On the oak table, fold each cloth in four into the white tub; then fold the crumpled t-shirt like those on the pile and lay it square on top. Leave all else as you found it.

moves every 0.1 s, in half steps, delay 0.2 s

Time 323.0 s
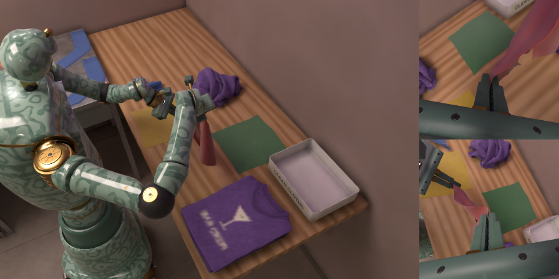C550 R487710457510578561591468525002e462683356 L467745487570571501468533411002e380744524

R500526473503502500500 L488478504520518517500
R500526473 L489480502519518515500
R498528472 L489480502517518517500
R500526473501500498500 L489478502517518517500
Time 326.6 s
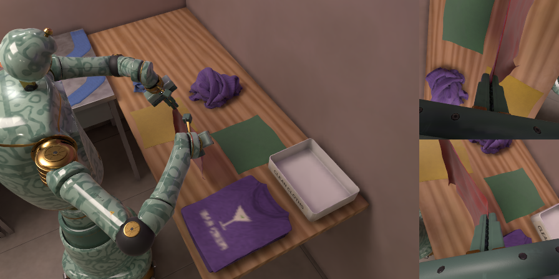C550 R485730440512574566591466521002e450691337 L460730486541590513422542455002e399712531

hold
hold
hold
hold
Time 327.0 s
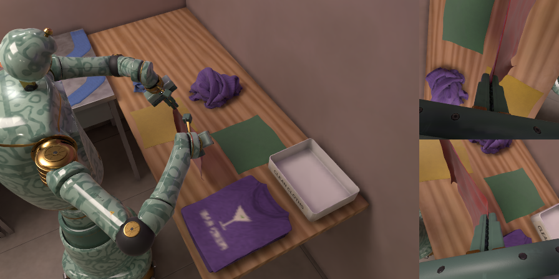C550 R485730440512574566591466521002e450691337 L460730486541590513422542455002e399712531

hold
hold
hold
hold
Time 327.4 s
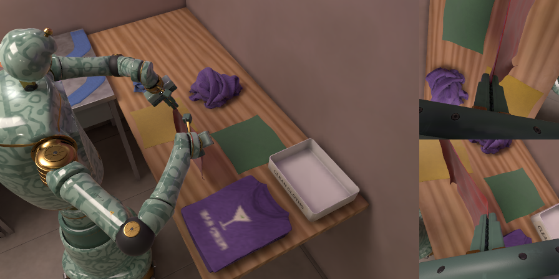C550 R485730440512574566591466521002e450691337 L460730486541590513422542455002e399712531

hold
hold
R500500497 L496500499
R490504490496502495500 L485506494498500496500e494498513
R478508482493502493500 L474510489496498495500e491490523
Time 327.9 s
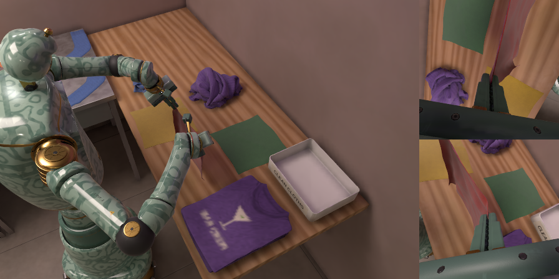C550 R485730440512574566591466521002e450691337 L460730486541590513422542455002e399712531

R470510477491502491500 L466512486497498493500
R470510477491504491500 L465510488497500493500
R473512476492504490500 L465512488497500493500
R474512477490504490500 L468514487496498495500
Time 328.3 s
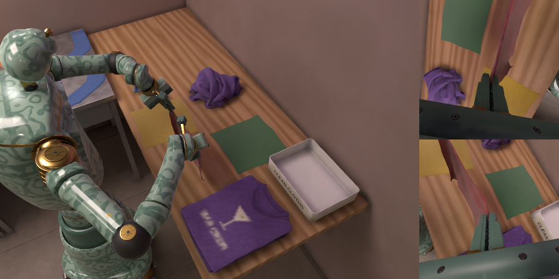C550 R481731437516576563590463522002e448691334 L456731484544589513423544454002e398711534

R484518484490502493500 L479520492
R496524492492502494500 L491526499
R502530497493502495500 L499530502500500500500
R502530501492500497500 L502530501
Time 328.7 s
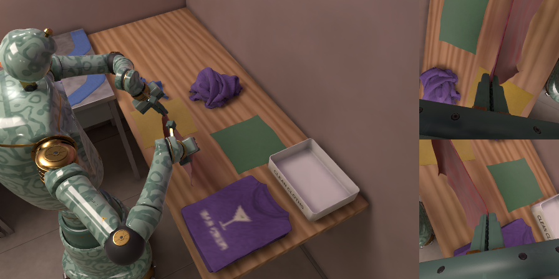C550 R475734433522578559588459523002e445691331 L450734481547587511425547453002e396713536

R511528505491498499500 L508530506499500502500e487536491
R520528509490498500500 L519528511497500505500
R525528513489498502500 L527528514497502505500
R527528514490498503500 L526528516497502505500
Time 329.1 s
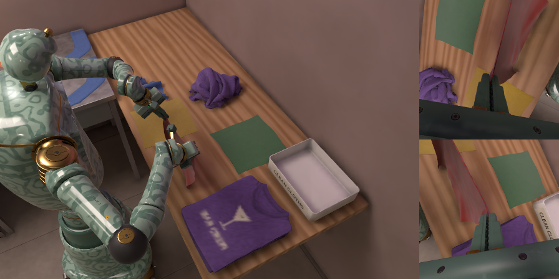C550 R476740433523580555587458524002e447693333 L450740482547588511425546453002e394720535

R527526514490498503500 L524528514495500507500
R527526514492498504500 L527526514495500507500
R528524512495498504500 L529526515497500505500
R527524514495498504500 L529524515497502505500
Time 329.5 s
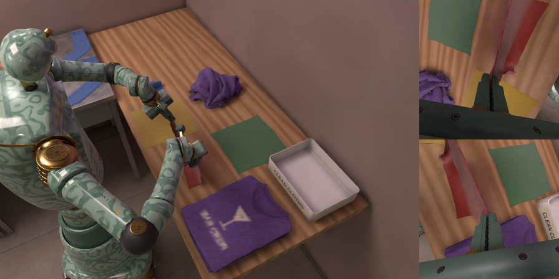C550 R482747436520585549588462530002e452695339 L456747485542590508422541452002e392724533

R527522514493498503500 L527522514497502505500
R527524514492498504500 L527524514495500507500
R527526514494498505500 L526526516495500507500
R525528513495498507500 L526528516495502507500
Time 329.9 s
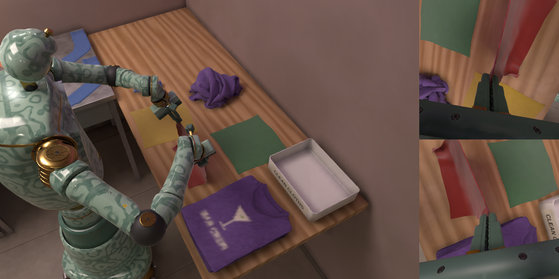C550 R488752439517587546588466533002e456697346 L462752488538592506420536452002e392726531

R525530513497498508500e514506529 L527530514495502507500
R525530513497496508500 L527530514495500507500
R525528513495496507500 L527528514495500507500
R525528513494498508500 L527528514495502507500
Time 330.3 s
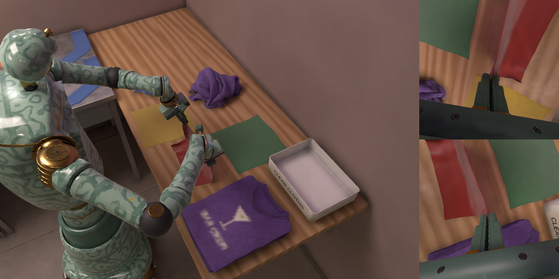C550 R493759442511590543589472536002e459700353 L468759491532595503417529452002e393727529

R525528513494498508500 L527528514495502507500
R525530513495498507500 L524530514495500507500
R524530512497498505500 L524528514497500505500
R524530512498498503500 L524528514498500503500
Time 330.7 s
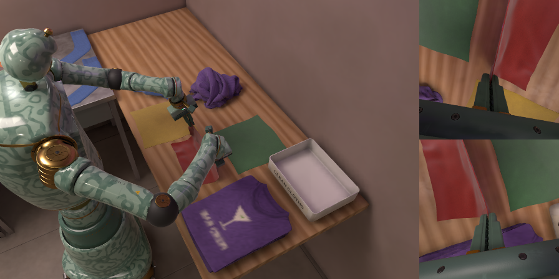C550 R499765445504592540590479539002e462702361 L473765494526596499415523452002e395726526

R524528512498498503500 L525528513498500503500
R524530512 L525530513498500503500
R524530512498500503500 L524530512498502503500
R522528510498500503500 L522530513
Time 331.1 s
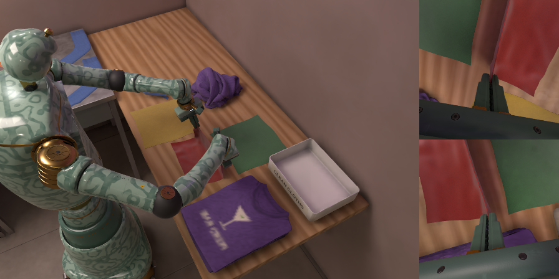C550 R504771448500592538590483541002e464705369 L478771497523597497415519451002e398725522

R522528510498498503500 L524528514499500502500
R519528511 L524526512498500503500
R513518506499500502500 L516516509
L505506503
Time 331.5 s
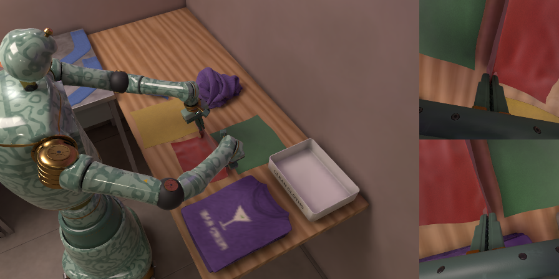C550 R509778451497593537590486542002e465709377 L483778499519598495414515452002e402722516

hold
hold
hold
hold
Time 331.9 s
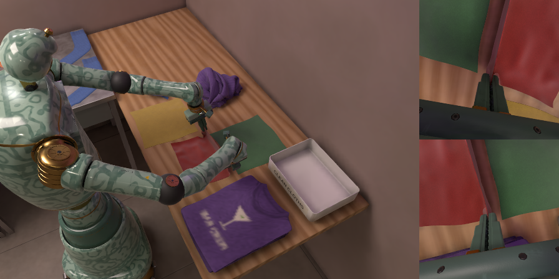C550 R511781452496593537590487542002e464710381 L485781500518598494413513452002e404720513

R500498500
R501498498
hold
hold
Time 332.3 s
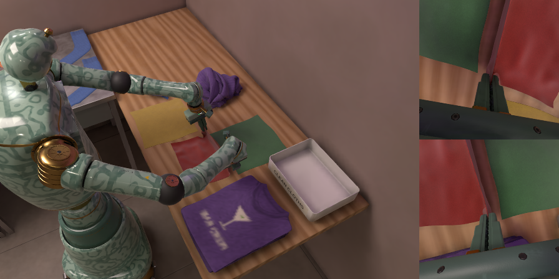C550 R511781452496593537590487542002e464710381 L485781500518598495413514452002e404720513

hold
R491500496504504491500 L492498497504500491500
R483500493507508483500 L485500494509498484500
R477498491508508481500 L477502491511498481500
R476498488508508481500 L479500492509498480500
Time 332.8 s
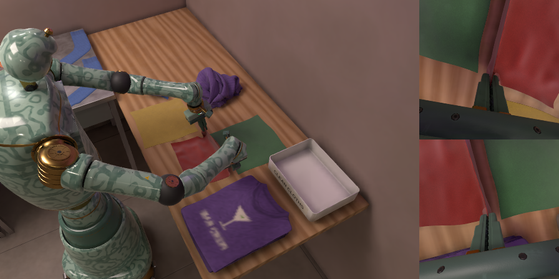C550 R511781451499593538590485541002e464710379 L485781500521598496414516452002e402721515

R476500488511510481500 L480500493508500481500
R477500491511510481500 L480500493508500481500
R475502490507508483500 L479502492510500482500
R472502490506508485500e490498466 L476502493509500484500
